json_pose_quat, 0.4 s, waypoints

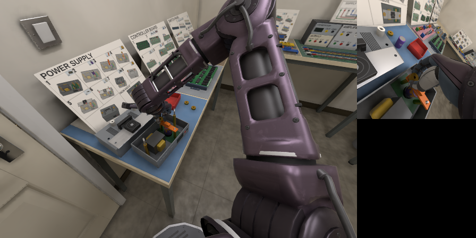R 494 -177 84, -1 0 -100, 72 -69 -1, 17, tips 13 25 104, 20 54 105, 5 54 105, -8 33 51, -18 33 46. Base. Head -31 46. Camera 120 -42 483, 60 -36 -72, -51 -86 0
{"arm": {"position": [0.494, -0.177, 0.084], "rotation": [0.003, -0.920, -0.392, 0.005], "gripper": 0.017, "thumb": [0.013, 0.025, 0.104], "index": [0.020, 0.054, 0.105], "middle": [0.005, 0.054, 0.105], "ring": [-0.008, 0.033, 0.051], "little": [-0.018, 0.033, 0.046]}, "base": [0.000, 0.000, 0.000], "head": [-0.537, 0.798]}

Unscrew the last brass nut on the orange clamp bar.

{"arm": {"position": [0.493, -0.178, 0.084], "rotation": [0.001, -0.649, -0.761, 0.002], "gripper": 0.002, "thumb": [0.014, 0.038, 0.100], "index": [0.019, 0.048, 0.103], "middle": [0.005, 0.049, 0.103], "ring": [-0.008, 0.033, 0.049], "little": [-0.018, 0.033, 0.044]}}
